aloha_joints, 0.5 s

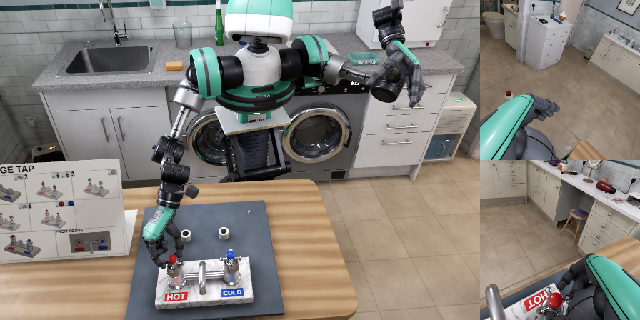R joints 39 33 -4 89 10 -86 69, 618 -432 143, 37 19 -91, 44 -90 -1, 20, tips 15 23 124, 15 72 125, 6 43 74, -10 40 66, -22 39 60. L joints 84 41 -26 107 57 -107 102, 526 192 480, 43 -65 -63, -72 -67 19, 96, tips 15 12 123, 21 -106 124, 4 -106 125, -13 -107 122, -28 -104 102. Torso joints 290. Base. Camera 1210 -414 923, -75 22 -63, 28 96 -1
[1.458, 0.716, -0.449, 1.866, 0.987, -1.864, 1.788, 1.00, 0.015, 0.012, 0.123, 0.021, -0.106, 0.124, 0.004, -0.106, 0.125, -0.013, -0.107, 0.122, -0.028, -0.104, 0.102, 0.673, 0.579, -0.064, 1.558, 0.173, -1.492, 1.211, 0.20, 0.015, 0.023, 0.124, 0.015, 0.072, 0.125, 0.006, 0.043, 0.074, -0.010, 0.040, 0.066, -0.022, 0.039, 0.060, 0.290, 0.000, 0.000, 0.000]

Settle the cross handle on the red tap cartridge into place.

[1.458, 0.716, -0.449, 1.865, 0.987, -1.864, 1.788, 1.00, 0.015, 0.012, 0.123, 0.021, -0.106, 0.124, 0.004, -0.106, 0.125, -0.013, -0.107, 0.122, -0.028, -0.104, 0.102, 0.657, 0.572, -0.065, 1.550, 0.165, -1.470, 1.218, 0.10, 0.015, 0.029, 0.124, 0.015, 0.063, 0.125, 0.006, 0.043, 0.075, -0.010, 0.040, 0.066, -0.021, 0.039, 0.060, 0.290, 0.000, 0.000, 0.000]
